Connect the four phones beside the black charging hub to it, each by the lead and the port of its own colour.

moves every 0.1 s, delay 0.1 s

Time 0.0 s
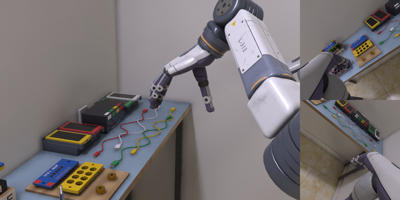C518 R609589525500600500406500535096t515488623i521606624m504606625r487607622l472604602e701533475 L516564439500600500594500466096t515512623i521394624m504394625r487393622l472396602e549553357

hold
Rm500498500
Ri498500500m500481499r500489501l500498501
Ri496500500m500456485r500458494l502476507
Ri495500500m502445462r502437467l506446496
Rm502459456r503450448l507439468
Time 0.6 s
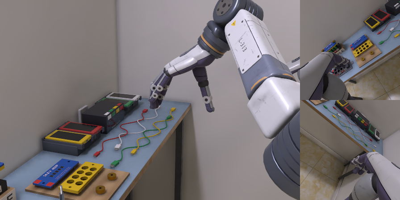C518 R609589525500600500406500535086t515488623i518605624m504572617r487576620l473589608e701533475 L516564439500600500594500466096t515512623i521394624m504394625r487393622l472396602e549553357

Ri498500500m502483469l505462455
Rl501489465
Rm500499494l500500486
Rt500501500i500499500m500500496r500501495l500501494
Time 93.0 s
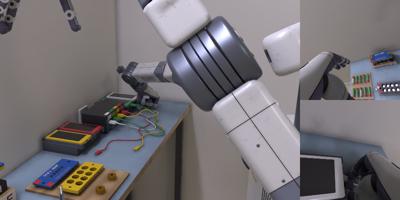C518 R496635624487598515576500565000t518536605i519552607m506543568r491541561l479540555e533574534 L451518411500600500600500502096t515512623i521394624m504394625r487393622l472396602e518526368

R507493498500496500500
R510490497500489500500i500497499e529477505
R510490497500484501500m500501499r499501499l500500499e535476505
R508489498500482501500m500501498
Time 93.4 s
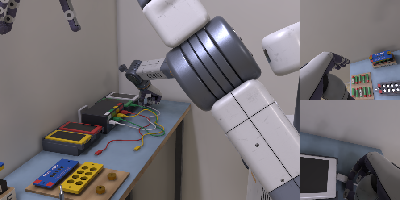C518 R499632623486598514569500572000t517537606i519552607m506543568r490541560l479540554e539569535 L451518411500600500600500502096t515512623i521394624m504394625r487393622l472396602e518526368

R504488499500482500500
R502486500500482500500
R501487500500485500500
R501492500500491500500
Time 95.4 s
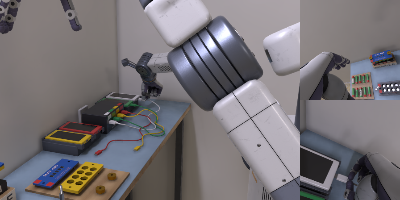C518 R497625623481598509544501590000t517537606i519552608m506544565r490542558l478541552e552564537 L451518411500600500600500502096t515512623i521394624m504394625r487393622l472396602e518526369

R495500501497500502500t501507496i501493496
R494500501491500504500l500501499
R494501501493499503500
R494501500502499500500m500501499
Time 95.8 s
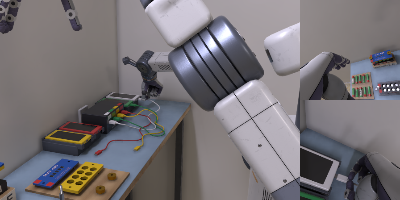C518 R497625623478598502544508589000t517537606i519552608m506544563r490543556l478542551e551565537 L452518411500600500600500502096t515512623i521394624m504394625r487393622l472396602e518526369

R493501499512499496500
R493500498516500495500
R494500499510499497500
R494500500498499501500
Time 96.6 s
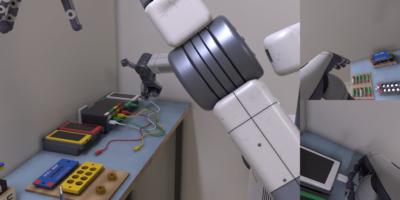C518 R496625623481598510544500590000t516537606i519552608m506545562r490543556l478542551e552564537 L452518411500600500600500502096t515512623i521394624m504394625r487393622l472396602e518526368

hold
R494500500499504500500t502508496i502492495
R492500499499508500500t502509495i502491494
R490499499500511500500t502510495i502490494
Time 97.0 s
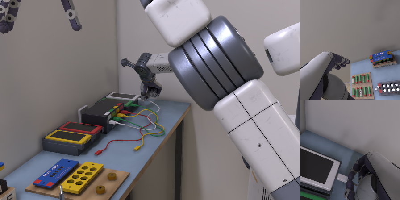C518 R496625623481598510547500588000t517538606i520553608m506545562r490543556l478542551e551564537 L452518411500600500600500502096t515512623i521394624m504394625r487393622l472396602e518526368

R488498498501511501500
R488498499501510501500
R488499500500509501500
R487499501500506501500
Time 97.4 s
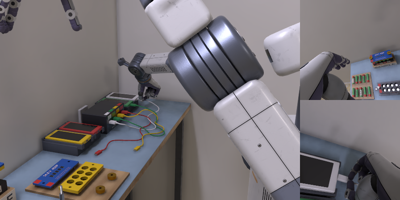C518 R495625623483598513560500580000t515538606i519553608m506545562r490543556l478542551e544565536 L452518411500600500600500502096t515512623i521394624m504394625r487393622l472396602e518526369

R487499501
hold
hold
R495499500
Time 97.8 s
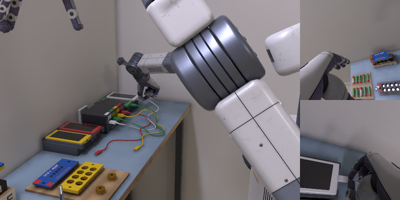C518 R495625623484598513563500577000t514540606i518555609m506545562r490543556l478542551e541567535 L452518411500600500600500502096t515512623i521394624m504394625r487393622l472396602e518526369

R501500500500500500500
R501500500500500500500t504504497i502492495m500499503r500499502l501499502
R500500499t503497500i500501498m500500505r500497504
Rt503493501i499507499m500499510r500498508l501497507
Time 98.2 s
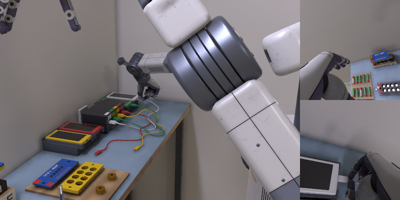C518 R495625623483598513563500578000t515539606i519554609m506545564r490542557l478542552e542566535 L451518411500600500600500502096t515512623i521394624m504394625r487393622l472396602e518526368

Rt503492501i499508499m500500506r500499507l500499504
Rt503492501i499507500m500501504l500499502
Rt503494501i500503500m500500502r500500502l500500502
Rt500499500
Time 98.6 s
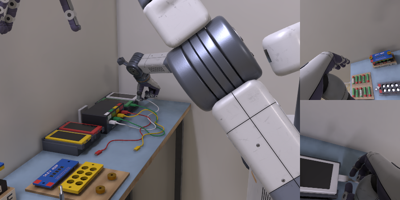C518 R495625623483598513563500578008t518531606i518563607m506545572r490540565l478540556e543566535 L451518411500600500600500502096t515512623i521394624m504394625r487393622l472396602e518526368

R501499500t499501500i500499500r500500501
R502494500m500499502l501500501
R501488497500499500500t499497500i499503500l501500501e503489497
R498482482500496500500t500497500e512474494
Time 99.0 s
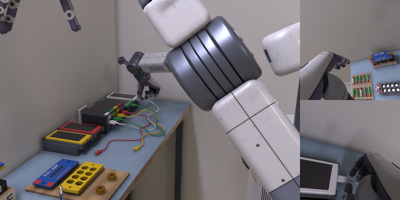C518 R495624623483598513563500578007t517531606i518562607m507544574r490540566l479539559e543565535 L451518411500600500600500502096t515512623i521394624m504394625r487393622l472396602e518526368

R494481464500492500500e523463491
R490486450500489501500e528462489
R487494445500487501500
R485499442500486500500
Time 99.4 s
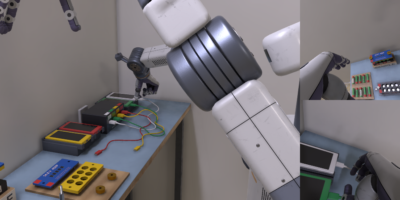C518 R492617608481597512554500584012t517528606i517566608m507543575r490540566l479539559e550553532 L451518411500600500600500502096t515512623i521394624m504394625r487393622l472396602e518526368

R484500443499485500500
R483500442499485500500e512478487
R482500441499485501500e508480487
R483500442500486500500
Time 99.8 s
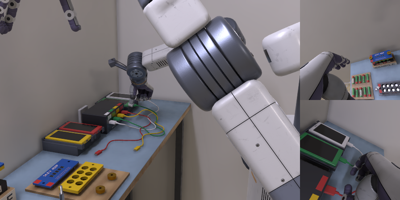C518 R485617586479597508536500593012t517528606i517566608m507543575r490540566l479539559e557543527 L451518411500600500600500502096t515512623i521394624m504394625r487393622l472396602e518526369

R483500442500485500500
R483500442500485500500
R482500442499485501500
R482500442499485501500
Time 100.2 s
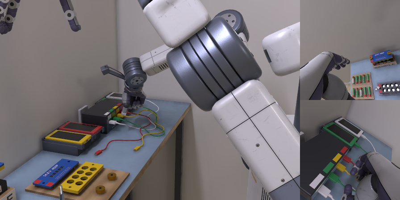C518 R477617563477597504517500599012t517528606i517566608m507543575r490540566l479539559e559537522 L451518411500600500600500502096t515512623i521394624m504394625r487393622l472396602e518526369

R483500443499486501500
R483501443499486500500e496503502
R483501443500485500500e494509507
R482502443500485501500e489506504
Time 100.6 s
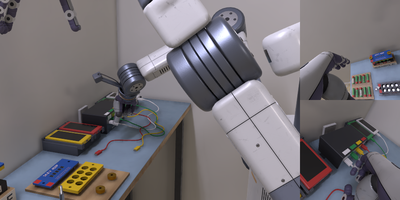C518 R470617540476597499497500600012t517528606i517566608m507543575r490540566l479539559e557535521 L451518411500600500600500502096t515512623i521394624m504394625r487393622l472396602e518526369

R482506446500486501500e482500497
R482521456499487500500e475504497
R483534470499488500500e472510501
R489529485499492501500
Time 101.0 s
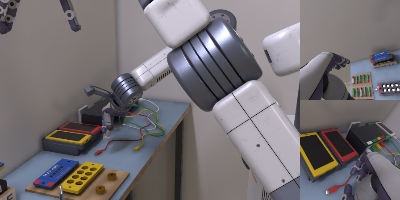C518 R462622520476597495479500598012t517528606i517566608m507543575r490540566l479539559e551537521 L451518411500600500600500502096t515512623i521394624m504394625r487393622l472396602e518526369

R496514495
hold
R501499500500500500500
hold
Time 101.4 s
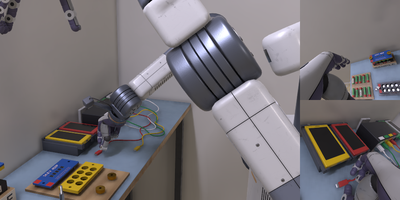C518 R460628518476597493474500597012t517528606i517566608m507543575r490540566l479539559e546539522 L451518411500600500600500502096t515512623i521394624m504394625r487393622l472396602e518526368

R499502501
R499507500500499499500
R499511499
R498512499500499500500
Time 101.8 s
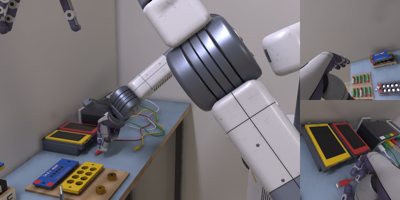C518 R460629518477597493473500596012t517528606i517566608m507543575r490540566l479539559e545540522 L451518411500600500600500502096t515512623i521394624m504394625r487393622l472396602e518526368

R498512499
R499511500
R502509499500497499500
R507505497501491498500
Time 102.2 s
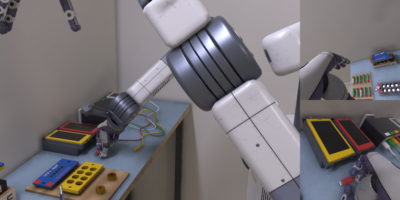C518 R459634518476597493472500596012t517528606i517566608m507543575r490540566l479539559e542542523 L451518411500600500600500502096t515512623i521394624m504394625r487393622l472396602e518526368

R510501495502486497500
R511501494501484496500
R508501495501487497500t499499501
R504501497
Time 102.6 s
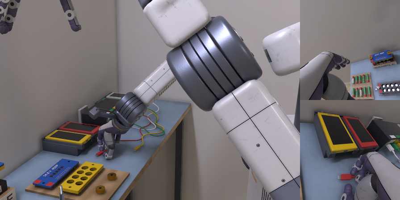C518 R463634516482598491456500590011t518529606i517566607m507543575r490540566l479539559e547542524 L451518411500600500600500502096t515512623i521394624m504394625r487393622l472396602e518526368

Ri500500501e501498498
Rt499498501
R500501500500500500500
hold
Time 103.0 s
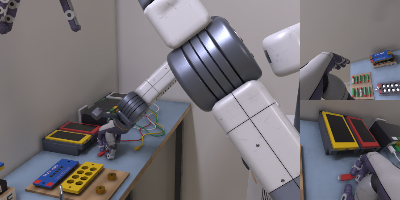C518 R463634515483598491452500588012t517528606i517566608m507543575r490540566l479539559e548542524 L451518411500600500600500502096t515512623i521394624m504394625r487393622l472396602e518527369

hold
hold
R501501501500493500500i500501500
R501501502500486500500
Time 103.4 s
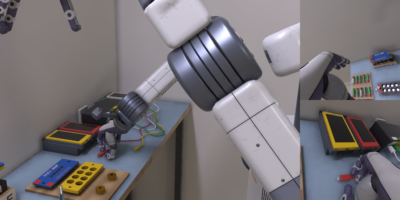C518 R463634515483598491452500588012t517528606i517566608m507543575r490540566l479539559e548542524 L451518411500600500600500502096t515512623i521394624m504394625r487393622l472396602e518527369

R501501503499482500500t500499501
R501501504500482500500e515502505
R501501504500482500500e513499503
R501501504500482500500e512498501
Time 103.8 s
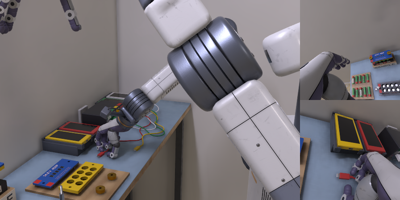C518 R464634516486598487433500574013t518527607i518567608m507543575r490540566l479539559e554543526 L451518411500600500600500502096t515512623i521394624m504394625r487393622l472396602e518526369

R501501503500482500500t499499501e510497499
R501502504500483500500i500499500
R501503503500489501500
R500505502t498500501
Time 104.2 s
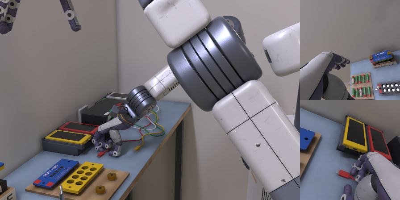C518 R465634517489598483417501556013t518527607i518566608m507543575r490540566l479539559e558542526 L451518411500600500600500502096t515512623i521394624m504394625r487393622l472396602e518526369

R500506501500499500500
Rt498504500i500495500
Rt499504500
Rt499504500i500495500
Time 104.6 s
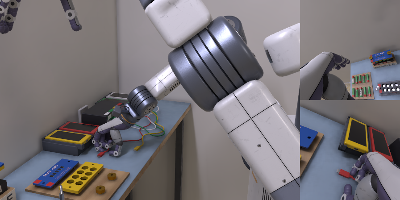C518 R465634516489598483416500554010t518528606i518563608m507543575r490540566l479539559e558542526 L451518411500600500600500502096t515512623i521394624m504394625r487393622l472396602e518526369

Ri501495500
Rt500503501
Ri501496501
Rt499503501i500496501
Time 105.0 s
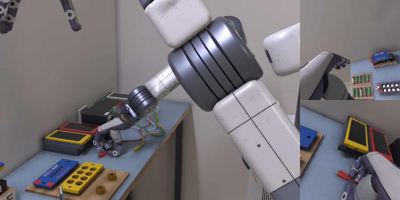C518 R465634517489598483416500554004t518532606i519558607m507543575r490540566l479539559e558542526 L451518411500600500600500502096t515512623i521394624m504394625r487393622l472396602e518526369

Rt499504501i500496501
Ri500496500
Rt500504500i501496500
Ri500497500
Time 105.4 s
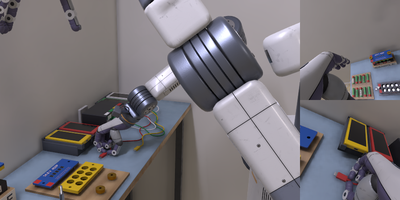C518 R465634517489598483416500554000t518535606i519554607m507543575r490540566l479539559e558542526 L451518411500600500600500502096t515512623i521394624m504394625r487393622l472396602e518526369

Rt500503501i500501501
Rt500501500i500498500m500500499
Rt500502499i500497499m500500497r500500497l500500498
Rt500502499
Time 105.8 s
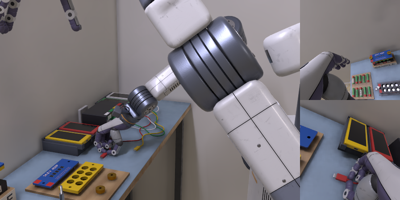C518 R465635517489598483416500554000t518537606i519553607m507543574r490540566l479539559e558542526 L451518411500600500600500502096t515512623i521394624m504394625r487393622l472396602e518526369

Rt500503499m500500497r500500497l500500497
Ri501496499m500500497r500500497
Rt501504498i501496498m500500497r500500497l500500498
Rt501505498i501495498m500500497r500500497l501501498
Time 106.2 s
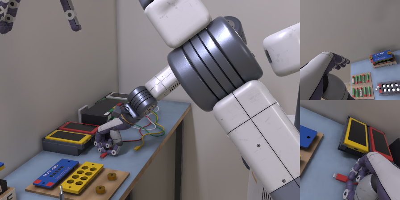C518 R465635517489598483416500554000t518536605i519552607m507544570r490540562l479540556e558542526 L451518411500600500600500502096t515512623i521394624m504394625r487393622l472396602e518526369

hold
R500502501t500506498i501495498m500500497r500501497l500501498
R500498500
R500493500m500500497r500501498l500500498
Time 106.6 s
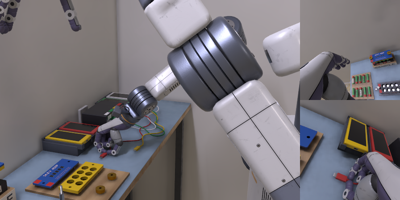C518 R465635517489598483416500554000t518536605i520551607m507544567r490541559l479541553e558542526 L451518411500600500600500502096t515512623i521394624m504394625r487393622l472396602e518526369

R500489501m500500497r500501498l500501498
R501484502500503501500t500504499i499497499m500501498e504486490
R503481505500508501500t500503499r500501499e506485489
R503482506499513500500m500501501r500501501l501499501
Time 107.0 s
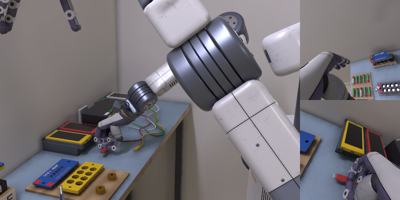C518 R465630517488598483417500556000t518536606i520552608m507544564r490542557l478542551e559539524 L451518411500600500600500502096t515512623i521394624m504394625r487393622l472396602e518526369

R502488507499516501500m500500502
R502494507499518501500
R502497507500519501500
R502498507500520501500e498507506
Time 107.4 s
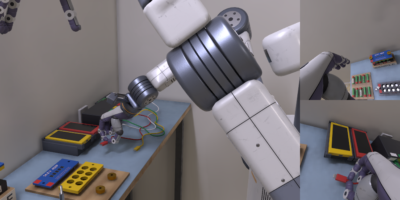C518 R466626520484598485432500573000t517536606i519552608m507544565r490542558l479541552e561535521 L451518411500600500600500502096t515512623i521394624m504394625r487393622l472396602e518526369

R502499507500520501500e497510508
R502499507499520502500
R502500507499519501500
R502499507500519501500
